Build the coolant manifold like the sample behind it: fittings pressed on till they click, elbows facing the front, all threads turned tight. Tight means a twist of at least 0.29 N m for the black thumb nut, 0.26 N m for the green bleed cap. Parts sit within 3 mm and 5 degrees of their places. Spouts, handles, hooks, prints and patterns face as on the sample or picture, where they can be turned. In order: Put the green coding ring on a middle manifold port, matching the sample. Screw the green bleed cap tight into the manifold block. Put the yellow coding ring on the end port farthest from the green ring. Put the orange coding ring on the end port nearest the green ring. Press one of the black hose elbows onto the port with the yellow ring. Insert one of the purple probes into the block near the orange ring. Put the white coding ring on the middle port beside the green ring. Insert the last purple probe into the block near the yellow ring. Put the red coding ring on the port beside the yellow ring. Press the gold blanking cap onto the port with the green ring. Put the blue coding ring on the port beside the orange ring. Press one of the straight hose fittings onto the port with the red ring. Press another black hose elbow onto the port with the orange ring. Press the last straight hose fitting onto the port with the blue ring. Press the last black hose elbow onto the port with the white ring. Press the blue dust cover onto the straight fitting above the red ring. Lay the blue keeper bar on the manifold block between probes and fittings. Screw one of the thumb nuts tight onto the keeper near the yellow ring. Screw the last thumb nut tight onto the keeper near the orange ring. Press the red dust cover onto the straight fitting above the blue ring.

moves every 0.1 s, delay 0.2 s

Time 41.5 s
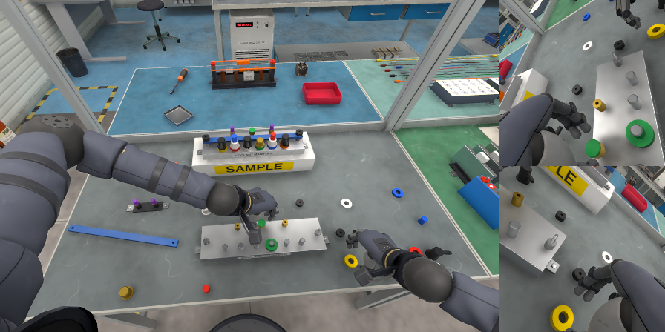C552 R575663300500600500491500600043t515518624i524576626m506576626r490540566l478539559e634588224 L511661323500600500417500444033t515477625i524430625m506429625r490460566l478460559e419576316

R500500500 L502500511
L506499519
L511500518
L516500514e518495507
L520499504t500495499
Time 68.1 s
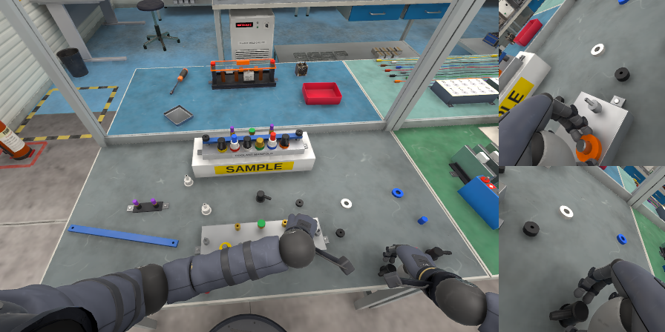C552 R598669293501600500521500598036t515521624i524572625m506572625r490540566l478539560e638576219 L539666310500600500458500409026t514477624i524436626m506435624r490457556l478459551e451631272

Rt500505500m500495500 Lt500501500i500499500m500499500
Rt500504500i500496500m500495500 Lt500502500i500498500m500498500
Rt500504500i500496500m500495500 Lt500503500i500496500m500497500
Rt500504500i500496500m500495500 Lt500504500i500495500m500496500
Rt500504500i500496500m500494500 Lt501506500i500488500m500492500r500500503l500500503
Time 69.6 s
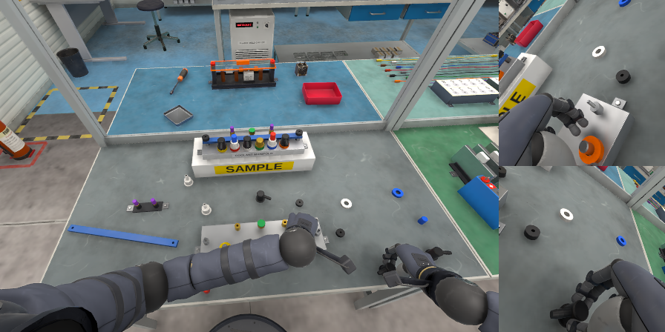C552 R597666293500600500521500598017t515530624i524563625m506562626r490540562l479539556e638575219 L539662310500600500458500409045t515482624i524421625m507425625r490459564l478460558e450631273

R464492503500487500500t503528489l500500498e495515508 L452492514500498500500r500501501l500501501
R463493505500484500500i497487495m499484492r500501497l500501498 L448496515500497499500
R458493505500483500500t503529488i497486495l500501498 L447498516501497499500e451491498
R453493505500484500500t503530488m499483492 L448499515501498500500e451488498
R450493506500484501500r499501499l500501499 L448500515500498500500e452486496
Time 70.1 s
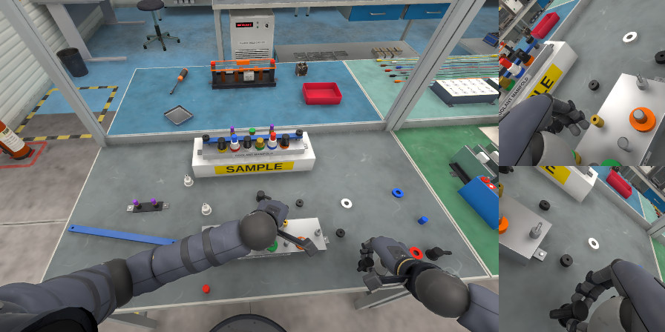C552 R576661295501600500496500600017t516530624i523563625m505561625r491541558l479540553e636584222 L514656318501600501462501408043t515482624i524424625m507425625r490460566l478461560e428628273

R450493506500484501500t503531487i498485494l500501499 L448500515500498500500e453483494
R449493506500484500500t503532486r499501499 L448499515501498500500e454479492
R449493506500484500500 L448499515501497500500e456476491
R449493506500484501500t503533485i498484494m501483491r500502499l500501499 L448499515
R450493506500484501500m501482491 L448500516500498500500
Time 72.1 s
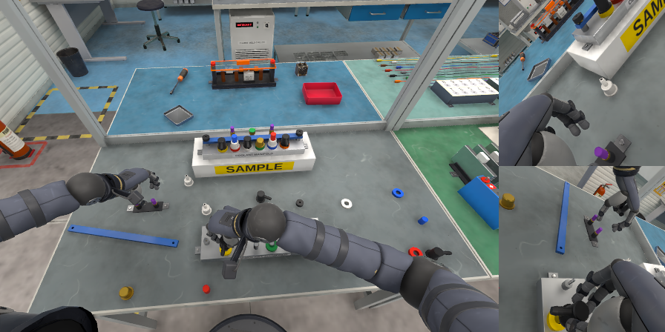C552 R485653305500600500413500549017t516530624i524563625m505560625r490543556l478542551e582619273 L423657343501600505474505403043t515482624i524424625m507425625r490460566l478461560e371579258

hold
R500500500t501527490m499485493
hold
R500502500t502528489i498488496m499484492
R501506500501501499500t502529489
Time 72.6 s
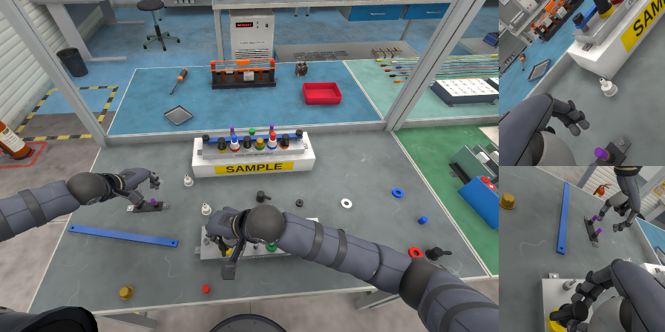C552 R485653305500600500413500550017t515530624i524562625m506561625r490543556l478542551e582619273 L423657343501600505474505403043t515482624i524424625m507425625r490460566l478461560e371580258

R501510500502502499500i498487496
R500513500t502530488i497487495m499483491
R500511500t503531487
Ri497486495
Rt503532487m499482491
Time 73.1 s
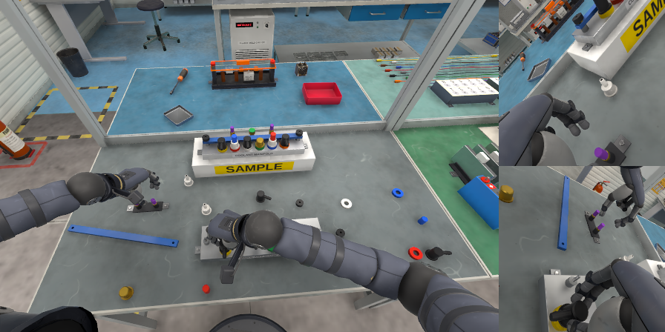C552 R485658305501600502414500551017t515530624i524562625m507561625r490543556l478542551e582621271 L423657343501600505474505403043t515482624i524424625m507425625r490460566l478461560e371580258

hold
Rt503533486
R500502500500501500500t504535485i497485494m497481490
R500504500500502500500
R500508500
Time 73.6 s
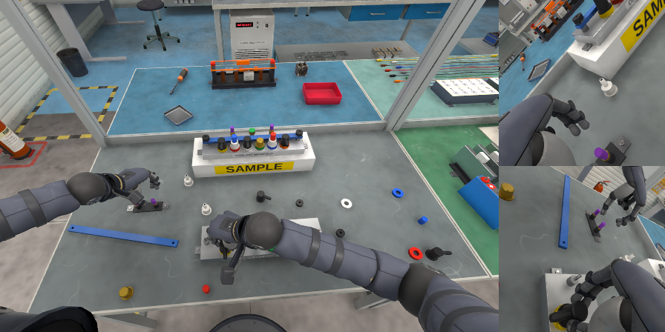C552 R485658305500600502414499551017t515529624i524561625m508561625r490543556l478542551e582621271 L423657343501600505474505403043t515482624i524424625m507425625r490460566l478461560e371580258

R501512500
R501517501
R501521501t505536484m502484493
R502523501
hold
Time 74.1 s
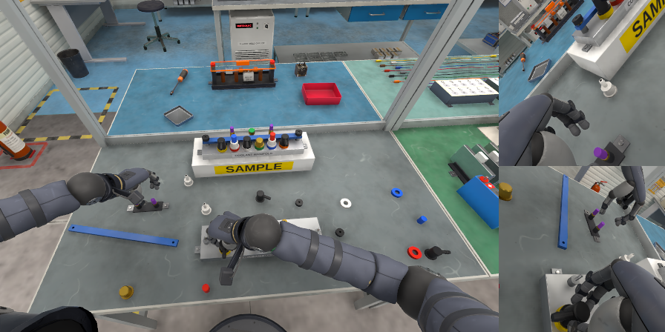C552 R484660306499600503415498553016t514529624i524560624m504559624r490543556l478542551e581622271 L422656344501600505474505404043t515482624i524424625m507425625r490460566l478461560e370580259

hold
R501515500
R501508500
R501503500
R501498500
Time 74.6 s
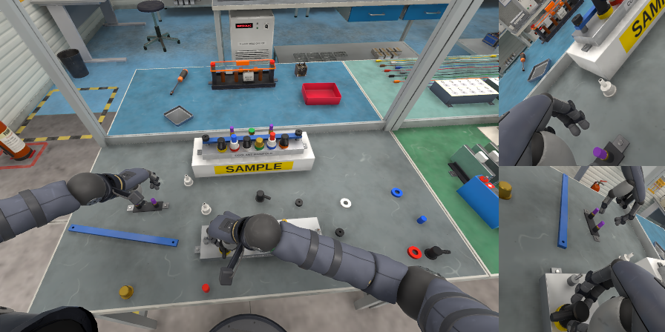C552 R484660306500600503415498553017t514529624i524560624m506560625r490543556l478542551e581622270 L422657343501600505474505404043t515482624i524424625m507425625r490460566l478461560e370580259

R501497500
Rt504535484m499482490
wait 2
Lt500496500i500504500m500503501
Lt500495500i500505500m500504501
Lt500495500i500505500m500504500
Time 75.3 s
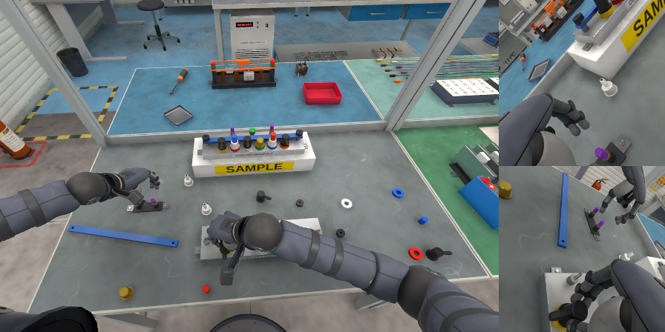C552 R485659305501600502415499553017t516530624i525562625m508561626r490543556l478542551e582621270 L423657343501600504474505403042t515482624i524425625m507425625r490460566l478461560e371579258

Lt500495500i500505500m500506500
Lt500495500i500505500
Lt500499500i500501500m500501500
Lt500494499i500503500m500503499r500500499l501500499
Lt500498500i500501500m500501500r500499500l501500500
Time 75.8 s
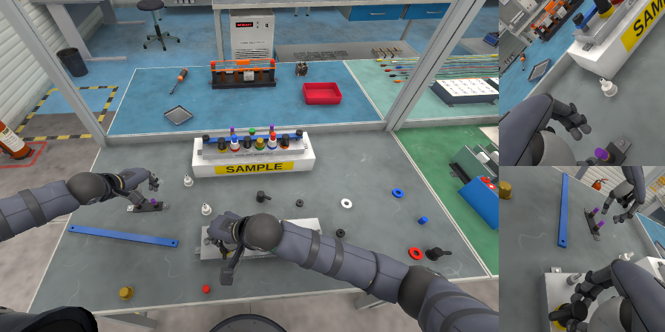C552 R485659305501600502415499553017t516530624i525562625m508561626r490543556l478542551e582621269 L423657343501600504474505403027t515475625i524433625m506432626r490460566l478461560e371579258

L501501499t500494499i500504499m500504499r500500499l500500499
L501507498t500501500i500499500m500500501r500500501l500500501
L501513497i500499500m500499500
L501516498
L501515499
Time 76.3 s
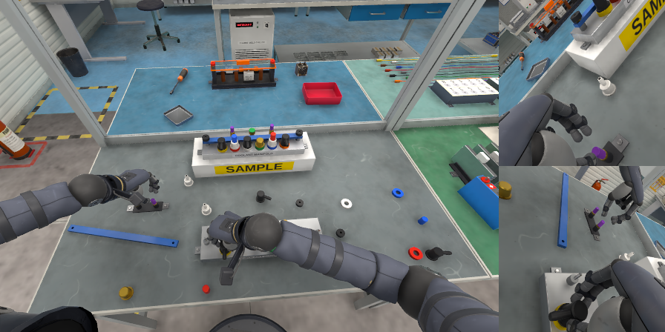C552 R485659305500600502415499553017t516530624i525562625m508561626r490543556l478542551e582621270 L423660342501600504474504403023t515472624i524434625m507434625r490460566l479461560e371581258

L500514500l500500499
L500512500
L501507499
L500502499
hold
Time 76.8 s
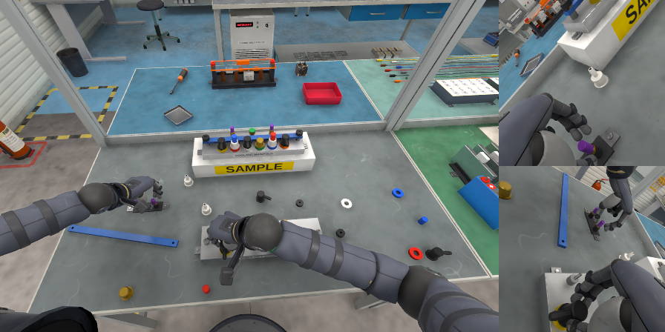C552 R485659305501600502415499553017t516530624i525562625m508561625r490543556l478542551e582621269 L423667342501600504474505403025t515473624i524433625m507433625r490460566l478461559e373586257

hold
Rt501519494i498492497m498490495 Lt500496500i500505500m500505500
Rt500501500i500499500m500499500
Rt500498500i500501500m500502500 Lt500496500i500505500m500505500
Rt500498500i500503500m501503500 Lt500497500i500505500m500505500
Rt500497500i500504500m501504500 Lt500497500i500505500m500505500
Rt500494500i500508500m500509500r500499502l500499501 Lt500497500i500505500m500505500
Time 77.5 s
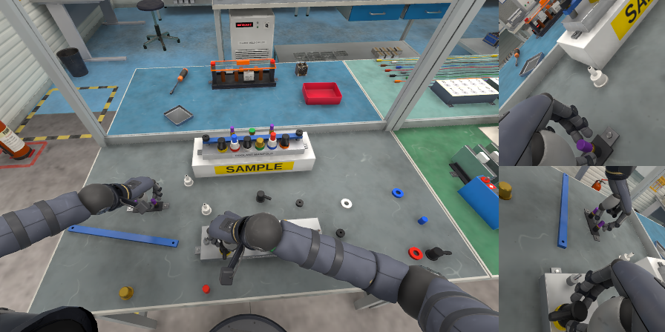C552 R485659305500600502415499553021t515527625i525563625m507563626r490543556l478542551e582621270 L423667342501600504474505403015t515469624i524438625m506438625r490460566l478461559e373586257

Rt500489499i499513500m500514499r500496504l501497503 Lt500496500i500505500m500505500
Rt500491499i499510500m499511499r500499505l500498504 Lt500496500i500505500m500505500
Rt500495500r500499503l501499506 Lt500501500i500506500m500500499
Rr500501505l501500505 Lt500495498i499502499m500503498r500500499
Lt501488496i498504498m499506497r500500497l501499498
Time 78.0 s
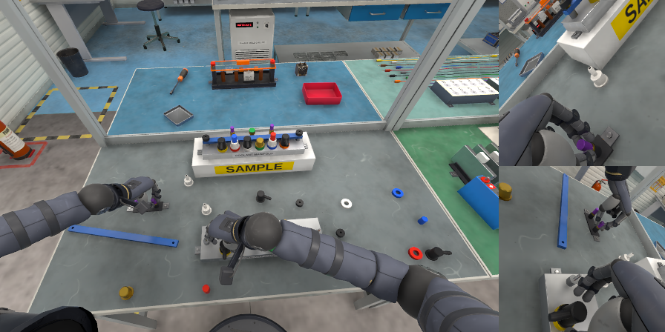C552 R485658305500600502415499553045t515517624i524576625m507577625r490541560l478540554e582621270 L423667342501600505474505403007t515467625i524445626m507444626r490460566l478461559e373586257

Rl500500502 Lt501484495
R501494500r500500502 L500495500t501486496i499505498r500500497l501499497
R501482500l500500501 L500486500m500507497r500500497
R511478505500502500500e509491509 L505481499t501488496r500500497l500500498
R528482512500504500500r500499501 L513481498r500500497l500500498
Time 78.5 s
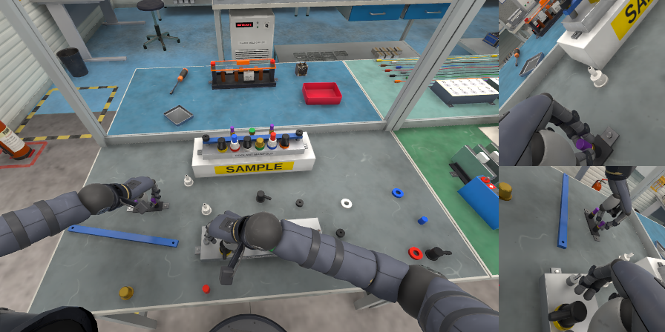C552 R485657305501600502415500553046t515516624i524577625m507578625r490541565l478540559e582621271 L423665342501600504474505403005t515464624i524446626m506444626r490460563l479460557e372585257

R542491517500507500500 L526484496499502500500e501501505
R548499519499511500500 L540489493499505500500r500499497l500499498e507512508
R550504519499513500500 L548493491500508500500e512521509
R550506520500512500500 L550495490500509500500r500499497l500499498e515525510
R549507520500511500500 L550496490500508500500e518527512
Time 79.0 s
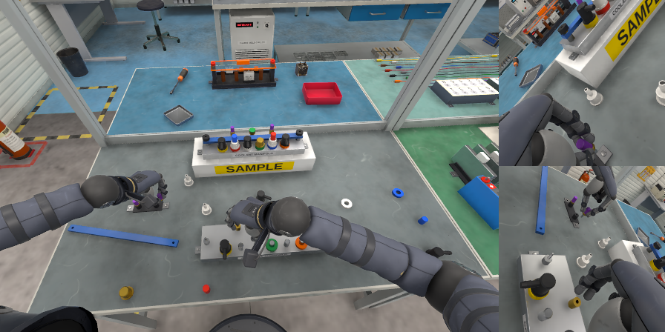C552 R504651313501600501423500564046t515516624i524577625m507578625r490540566l478540559e598615268 L437657340502600504469504405005t516464624i524446625m507444626r490460559l478460554e375588260

R549507520500511500500 L550496491500507500500
R550507520500511500500 L551496491500507500500r500499499l500499499
R550507520500511500500 L551496490500508500500
R550507521500511500500 L550496490500508500500
R549507520500511500500 L550496491500507500500r499499499
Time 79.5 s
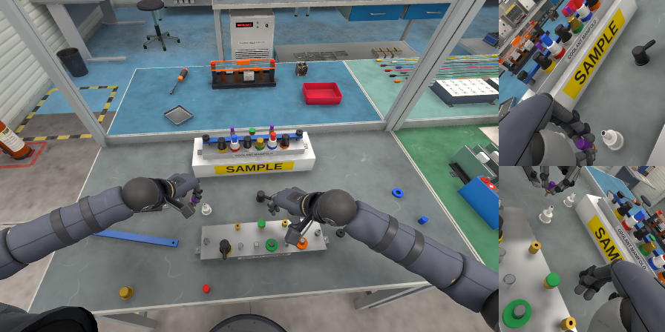C552 R531654325501600501439500579046t515516624i524577625m507578625r490540566l478540559e613608259 L465655335502600504455504411005t516464624i524446625m507444626r490459557l478458552e387604268

R549507520500510500500 L550497491500507499500
R549507520500510500500 L550497491500507499500
R550507520500511500500 L550496491500507500500
R550507520500513500500 L550496490500507500500e539514518
R546507519500512500500 L550497490500508500500e539511518
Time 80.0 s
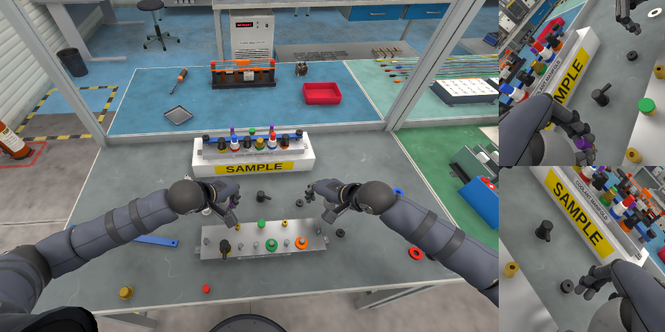C552 R556658335500600500454500589046t515516624i524577625m507578625r490540566l478540559e620603254 L490653331503600503444504417005t516464624i524446625m507444626r490458556l478458551e402614275

R540507517500511500500 L550497491500509500500e540509516
R533507514500508500500 L547499491500508499500e538508513
R525508510 L541501492500507499500e534506509
R515506506 L532505494t500489496r500499500e528505504
R506503502 L522509496501502500500
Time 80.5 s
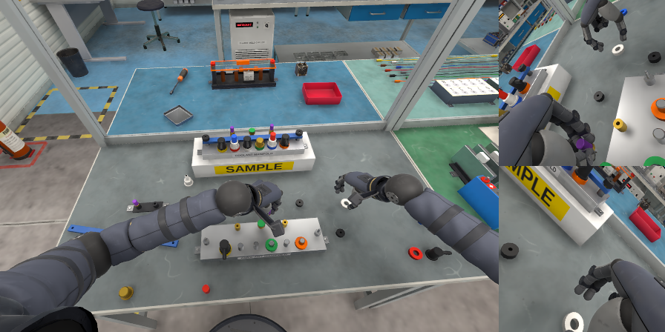C552 R581662346500600500474500596046t515516624i524577625m507578625r490540566l478540559e623599252 L520652326503600503432504427005t516464624i524446625m507444626r490458556l478458551e427621285

L512510497
L505505498
R499499500
hold
hold
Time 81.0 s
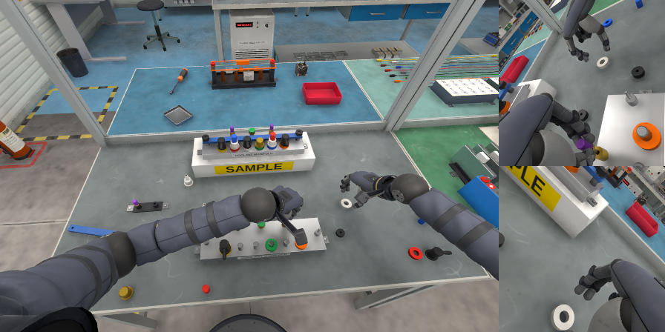C552 R583664347500600500473500596046t515516624i524577625m507578625r490540566l478540559e623599253 L529655324503600503429504429005t515465624i524446625m507444626r490457556l478458551e433623285

L499502500502500499500
L498504499503500498500
L498506499
L499506500501499500500
L500504500
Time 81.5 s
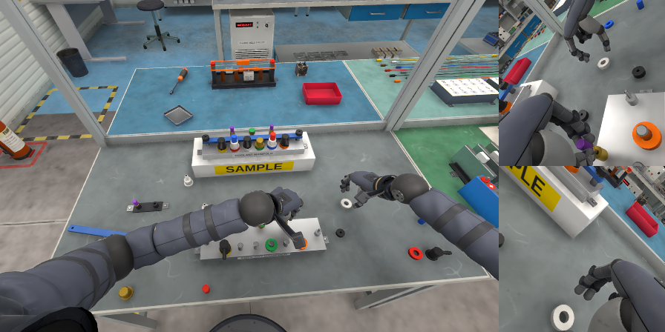C552 R583664347500600500473500596046t515516624i524577625m507578625r490540566l478540559e624599253 L528657324505600506429508430005t515465624i524446625m507444626r490457556l478458551e432623283

hold
hold
hold
L499504500
L499509500
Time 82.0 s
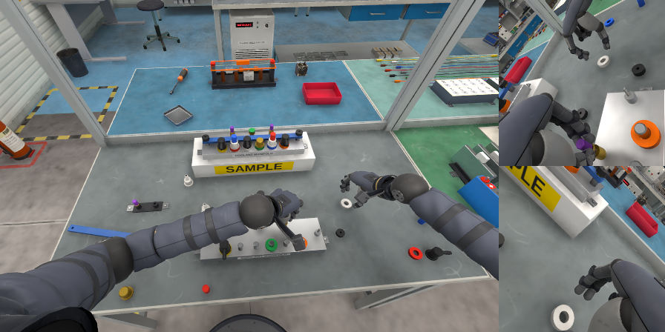C552 R583664347500600500473500596046t515516624i524577625m507578625r490540566l478540559e623599253 L528658324504600507430508429005t515465624i524446625m507444626r490457556l478458551e432624283

L500511500t500488496m499508496
L500511500t500486495i498507497m499509495
L499510500t500484495m499510495
L499513500t501483494
L499513500
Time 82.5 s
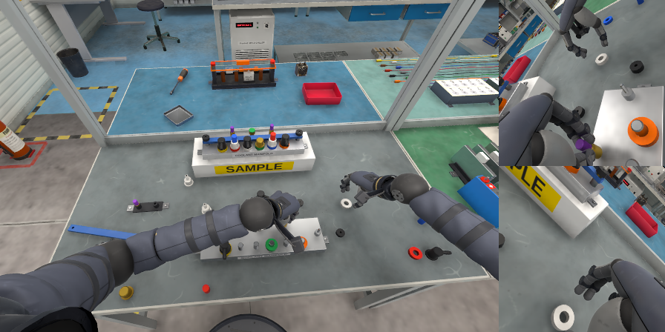C552 R583664347500600500473500596046t515516624i524577625m507578625r490540566l478540559e624599253 L529661325505600507430509429004t515465624i524447625m506445625r490457556l478458551e432624282

Lt502482494i498507497m499509496
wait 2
L498506501
L498501501
L499501501
hold
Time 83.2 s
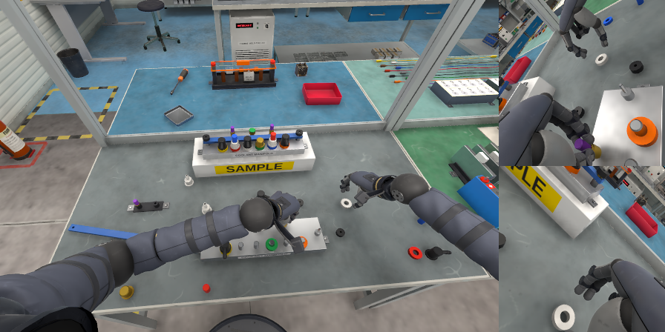C552 R583664347500600500473500596046t515516624i524577625m507578625r490540566l478540559e624599253 L529661324505600507430508429004t515464624i523447625m506444625r490457556l478458551e432625282

hold
hold
R500511501
R499521501
R499523500
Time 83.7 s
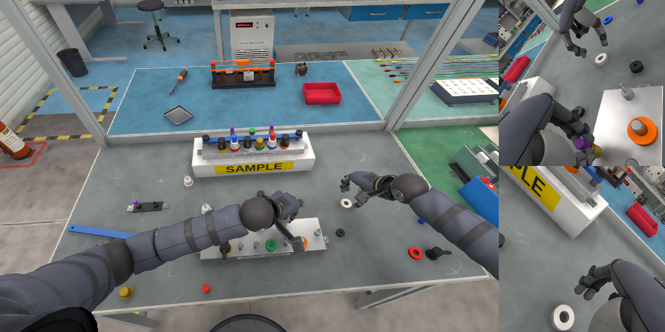C552 R584664347500600500473500596046t515516624i524577625m507578625r490540566l478540559e623600253 L528661324505600507430508429004t515464624i523446625m506444625r490457556l478458551e432624282

R500519500
R500511500
hold
hold
Rt500504500i499496500m500496500 L499501501t501487496i499506498m500507497
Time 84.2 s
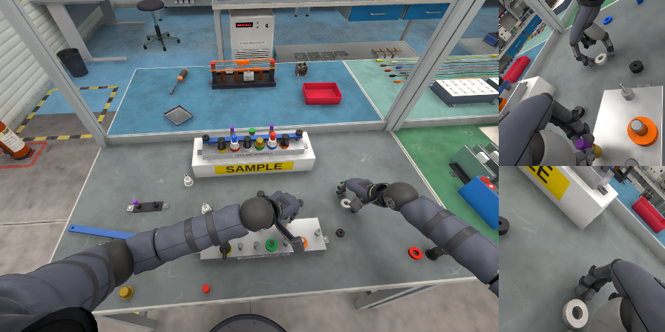C552 R583673347500600500473500596047t515516624i524577625m507578625r490540566l478540559e621603253 L528661324505600507430508429004t515464624i523446625m506444625r490457556l478458551e432624282

R500501501t500505500 L499500501t500496499i500502499m500503499
Ri500496500m500496500 Lt500501500i500499500m500499500
Rt500505500i500496500m500496500 Lt500502500i500498500m500498500
Ri500496500m500496500 Lt500503500i500497500m500497500
Rt500505500i500496500m500496500 L500499500t500504500i500496500m500496500
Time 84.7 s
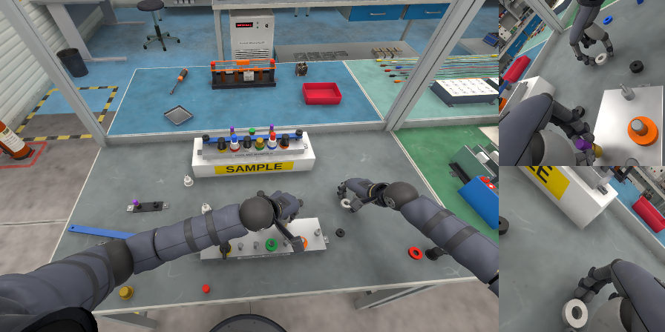C552 R583673347500600500473500596040t516518624i524573625m507573625r490540566l478540559e620603253 L528660324504600507430508429007t515466624i524445625m506443625r490457556l478458551e432624282

Rt500505500i500496501m500496501 L500490500t500507500i500489500m500491500r500502503l501502503
Rt500506500i500496501m500496501 L498480501t500505500i500489500r500503504l500501503
Rt500506500i500495500m500495500 L488476503i500493500m500495500r500502507l501502505
R500500499t500501500i500499500m500494500 L475478505i500498500l500501502e477490507
R499491498t500506499i500496499m499498499 L462485506499495500500r500501503l500500502e468490500
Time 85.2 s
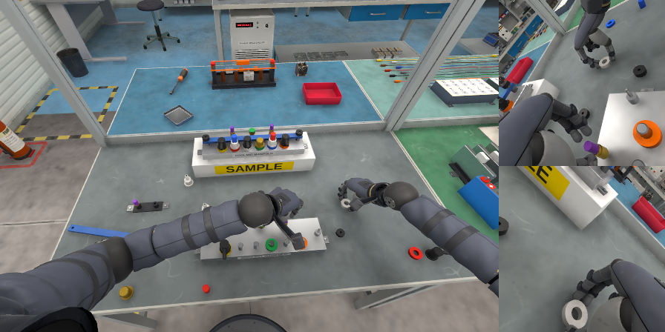C552 R583673347500600500473500596030t515522625i524567626m507567626r490540566l478540559e620603253 L526653325504600507430508429024t515473624i524433625m506433625r490460560l478459555e430623284

R495479497t500513497i499493498m499496498r500500498l501500498 L454493507499490500500r500500502l500500502
R484471493t501520495i499491498m499493497r500500497 L450499507499489500500r500500502
R471470486500498500500t502520495i499490497m500492497l501500497 L449502507500490500500r500500502
R462477480500495500500m500491497r500500497e503497499 L449503508500491500500r500500502l501500501
R457484478500493500500i498489497r500500497l500500498 L450503508499492501500l501500501
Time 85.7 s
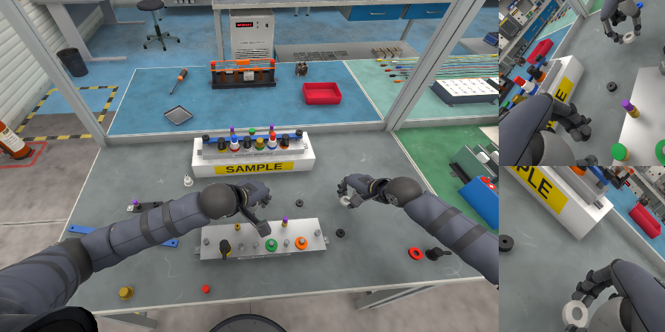C552 R576662344500600500472500596027t515524624i524566626m506566626r490540563l479540557e623601252 L501650328504600507442507419025t515473624i524433625m506433625r490460565l478460558e410618278

R454489478500493500500i498490497l500500498 L450503508499492501500
R454492477499493500500r500500497l500500498 L450503508500491500500l500501501e464477484
R454493476499493500500 L450503508500491500500
R454493476500494500500r500501497l500501498 L450503508499492500500
R454494477500494501500 L450503508499492500500
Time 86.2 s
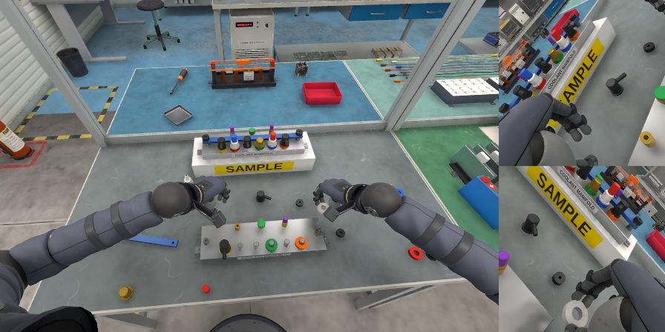C552 R552655331500600500460500592027t515524625i524565626m506566625r490540559l479540554e620604253 L473651332502600506456507410025t515473624i524433625m506433625r490460566l478461559e390607269

R454493478500494501500 L450503508500491500500
R454493477499494500500r500501498l500501498 L450503508500491501500
R454493476499494500500 L449503508499492501500
R455494477500493500500 L450502508499492500500
R456497478500492500500r499502499 L450502508500491500500
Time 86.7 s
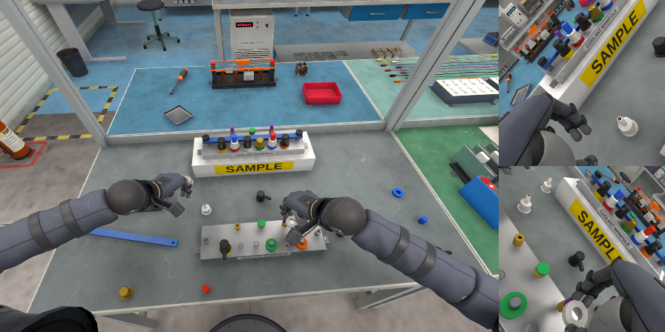C552 R526651317500600500450500587027t515524625i524565626m506566625r490541556l478541551e608614257 L445653336501600505471505405025t515473624i524433625m506433625r490460566l478461559e376591260

R461503480500494500500 L450503508500490500500
R468509484500497500500e478512504 L451503508499490500500
R479514490 L456503508499491500500
R489516495500499500500 L462504506500493500500
R496512497 L471506504500496500500
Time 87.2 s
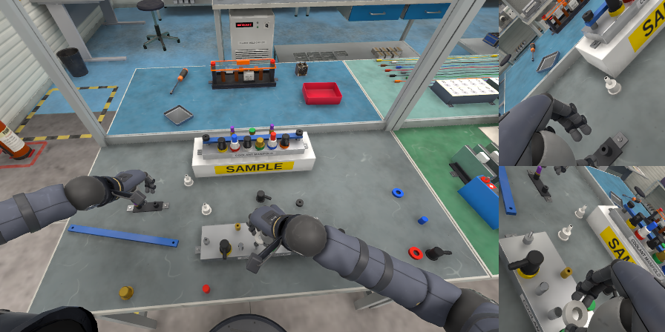C552 R508654308500600500443500582027t515524625i524565626m506566625r490543556l478542551e596621260 L418654340501600504488504401025t515473624i524433625m506433625r490460566l478461559e369575256

L480506503
L490504502
L497501501
L500500500
hold
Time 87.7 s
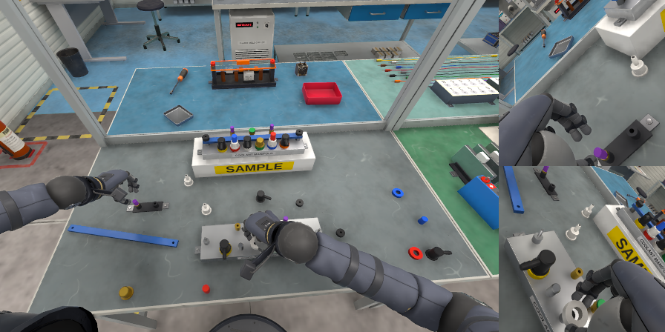C552 R506657307500600500442500582027t515524625i524565626m506566625r490543556l478542551e595622258 L408657342501600504492504400025t515473624i524433625m506433625r490460566l478461559e368572255

hold
R500504501
R500508502
R500512501
R500514500
R500514500
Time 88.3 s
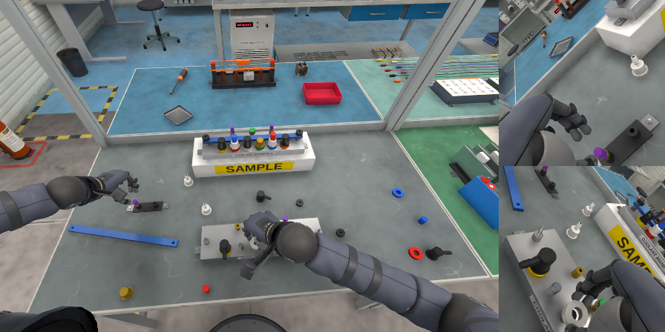C552 R506660307500600500442500582027t515524625i524565626m506566625r490543556l478542551e595622258 L408657342501600504492504400025t515473624i524433625m506433625r490460566l478461559e368572255

R500513500
R500508500
hold
hold
L500507499
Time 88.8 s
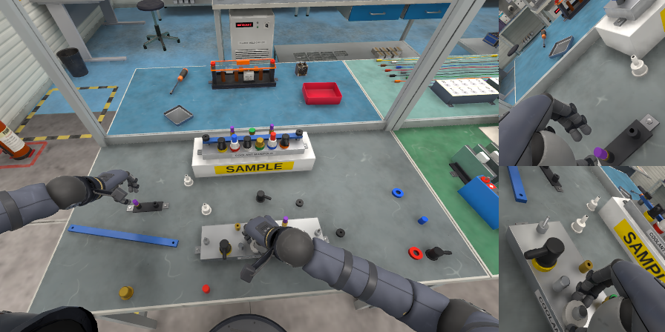C552 R506665308500600500442500582027t515524625i524565625m506566625r490543556l478542551e595623256 L408657342501600504492504400025t515473624i524433625m506433625r490460566l478461559e368572255

L501514499
L501516499
L500515500
L500515500
L500513500
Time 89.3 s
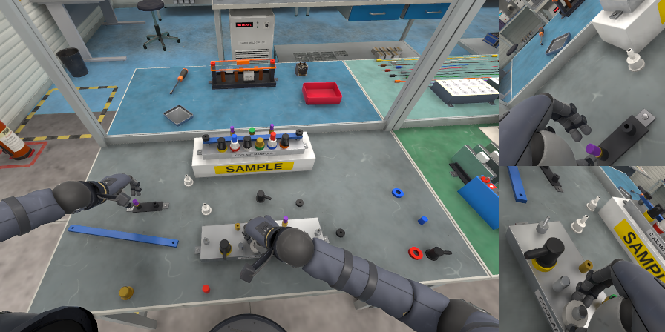C552 R506665308500600500442500582027t515524625i524565625m506566625r490543556l478542551e595623256 L409662341501600504492504400025t515473624i524433625m506433625r490460566l478461559e369576255

L500507500
hold
hold
Rt501515497i498492498m500494498 Lt500497500i500503500m500504500
Rt500505499i499497499m500498499 Lt500496500i500504500m500505500
Rt500499500i500501500m500501500 Li500504500m501505500
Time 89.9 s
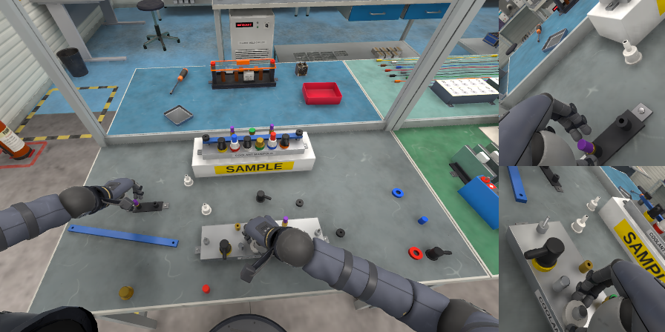C552 R506665308500600500442500582027t515524625i524565625m506566625r490543556l478542551e595623256 L409666341501600504492504400024t515472624i524434625m506434625r490460566l478461559e370580254

Rt500498500i500502500m500502500 Lt500497500i500504500m501505500
Rt500497500i500503500m500503500 Lt500497500i500504500m500505500
Rt500496500i500504500m500504500 Li500504500m500505500
Rt500494500i500510500m500508500r500498504l500499504 Lt500497500i500504500m500506500
Rt500498500i500508500r500499504l500499503 Lt500497500i500504500m500505500
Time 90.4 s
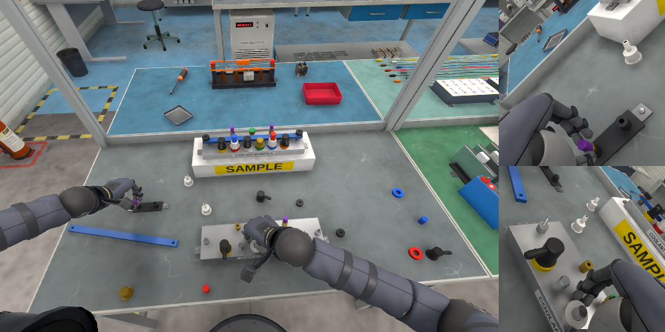C552 R506665308500600500442500582033t515520625i524568626m506568625r490543556l478542551e595623256 L409666341501600504492504400012t515468624i524440625m506442626r490460566l478461559e370580254

Ri500506500r500498507l501498506 Lt500499500i500505500
Rr500500504l501499503 Lt500501500i500505500m500500499
Ri500499500r500500504l500500503 Li500505500
Rr500500502l500500502 Lt500494498i499501499m500504498
Rr500500502 Lt501486496i499503498m499507497r500500497l501499498
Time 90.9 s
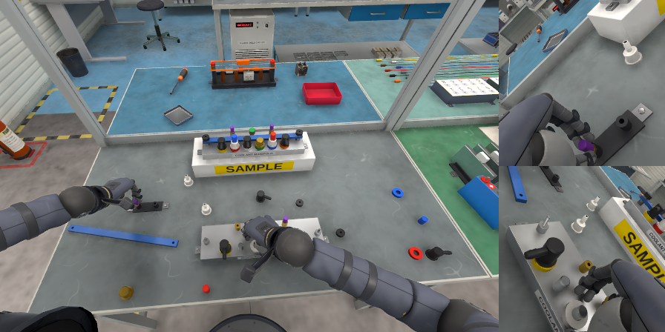C552 R506665308500600500442500582044t515518625i524577626m506575625r490541563l478540557e595623256 L409666341501600504492504400008t515468624i524446626m507445625r490460566l478461559e370580254

Lm499506498
R500499500r500500501l501500501 L501499500t501487496i499505498m499506497r500500497l501499497
R500490500r500499501 L501491500t501487496m500507497r500500497
R502479500 L501483500i498506498m500508497r500500497l500500498
R514475499r500499501 L508480497r500500497l500500498
